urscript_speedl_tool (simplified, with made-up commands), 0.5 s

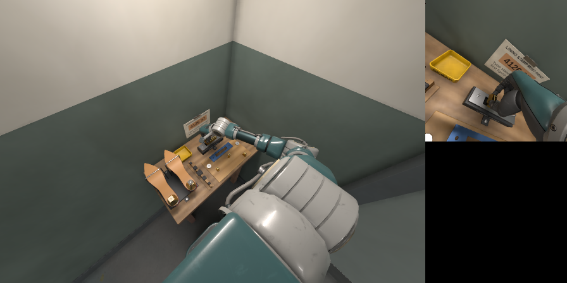R -41 691 492, 0 100 0, -65 0 76, 4, tips 15 33 124, 16 59 125, 6 45 63, -10 42 56, -22 42 51. Base. Head -42 55. Camera 1581, 0 82 57, 100 0 0

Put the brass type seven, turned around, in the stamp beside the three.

speedl(in_tool([0.003, -0.003, 0.019, -0.03, -0.02, 0.02]), a=5)
rq_move(255)
set_thumb([0.000, 0.000, 0.000])
set_index([0.000, 0.000, 0.000])
set_middle([0.000, 0.000, 0.000])
set_ring([0.000, 0.000, 0.000])
set_little([0.000, 0.000, 0.000])
set_base([0.000, 0.000, 0.000])
set_head([0.00, 0.00])
